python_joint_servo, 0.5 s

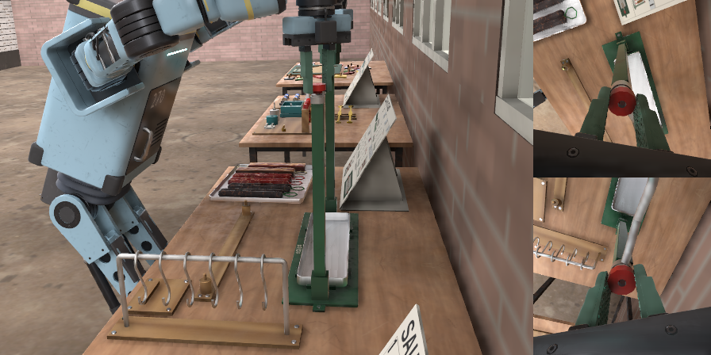R joints 136 53 -96 70 99 -107 -103, 546 -442 429, 0 0 -100, 86 51 0, 27. L joints 139 4 -103 62 118 -95 113, 547 13 431, 0 1 -100, 84 -55 -1, 27. Torso joints 442. Base. Camera 617 -1490 576, -15 95 -29, 99 15 -4
right.servo_j([2.374, 0.933, -1.677, 1.225, 1.731, -1.862, -1.798])
right.gripper.move(0.027)
left.servo_j([2.433, 0.076, -1.790, 1.083, 2.061, -1.650, 1.966])
left.gripper.move(0.027)
torso.move(0.442)
base.move(0.000, 0.000, 0.000)

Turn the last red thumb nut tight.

right.servo_j([2.411, 0.929, -1.741, 1.223, 1.764, -1.840, -0.752])
right.gripper.move(0.000)
left.servo_j([2.378, 0.087, -1.685, 1.091, 1.966, -1.704, 0.950])
left.gripper.move(0.000)
